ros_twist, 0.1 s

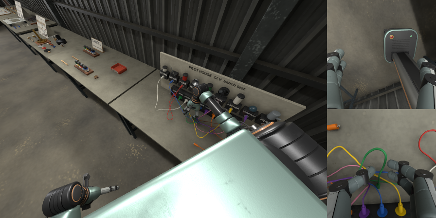R 428 -394 125, -6 14 -99, 91 42 0, 21, tips 0 -20 145, 12 18 146, -12 18 147. L 233 247 131, 0 -1 -100, -9 -100 1, 126, tips 0 75 145, 12 -74 147, -12 -74 147. Base. Head -26 53. Camera 118 -33 798, 54 -26 -80, -44 -90 0

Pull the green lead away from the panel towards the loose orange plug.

right_twist: {linear: {x: 0.012, y: -0.037, z: -0.027}, angular: {x: 0.28, y: 0.08, z: -0.56}}
right_gripper: {position: 0.021}
right_thumb: {thumb_x: 0.000, thumb_y: 0.000, thumb_z: 0.000}
right_index: {index_x: 0.000, index_y: 0.000, index_z: 0.000}
right_middle: {middle_x: 0.000, middle_y: 0.000, middle_z: 0.000}
left_twist: {linear: {x: 0.000, y: 0.000, z: 0.000}, angular: {x: 0.00, y: 0.00, z: 0.00}}
left_gripper: {position: 0.126}
left_thumb: {thumb_x: 0.000, thumb_y: 0.000, thumb_z: 0.000}
left_index: {index_x: 0.000, index_y: 0.000, index_z: 0.000}
left_middle: {middle_x: 0.000, middle_y: 0.000, middle_z: 0.000}
cmd_vel: {linear: {x: 0.000, y: 0.000}, angular: {z: 0.00}}
head: {pan: 0.00, tilt: 0.00}
